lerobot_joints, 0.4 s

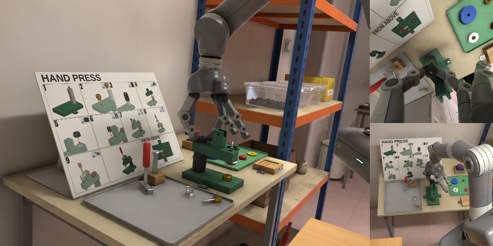R joints 8 17 -2 118 -13 53 131, 512 -79 128, 0 0 -100, -92 -40 0, 27, tips 0 -27 176, 30 110 169, 0 23 178, -30 116 165. Torso joints 705. Camera 508 816 343, 6 -98 -21, -99 -8 9
{"j1.pos": 7.9, "j2.pos": 16.7, "j3.pos": -2.5, "j4.pos": 117.5, "j5.pos": -12.7, "j6.pos": 53.4, "j7.pos": 131.3, "grip.pos": 18, "thumb_x.pos": 0.0, "thumb_y.pos": -27.1, "thumb_z.pos": 175.5, "index_x.pos": 30.3, "index_y.pos": 110.5, "index_z.pos": 168.6, "middle_x.pos": 0.0, "middle_y.pos": 23.0, "middle_z.pos": 178.3, "ring_x.pos": -30.3, "ring_y.pos": 115.5, "ring_z.pos": 164.6, "t1.pos": 705.2}

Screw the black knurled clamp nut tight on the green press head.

{"j1.pos": 10.0, "j2.pos": 16.6, "j3.pos": 0.1, "j4.pos": 117.5, "j5.pos": -14.3, "j6.pos": 53.4, "j7.pos": 114.0, "grip.pos": 23, "thumb_x.pos": 0.0, "thumb_y.pos": -30.7, "thumb_z.pos": 175.6, "index_x.pos": 30.3, "index_y.pos": 113.8, "index_z.pos": 166.5, "middle_x.pos": 0.0, "middle_y.pos": 26.6, "middle_z.pos": 178.0, "ring_x.pos": -30.3, "ring_y.pos": 118.9, "ring_z.pos": 161.3, "t1.pos": 705.2}
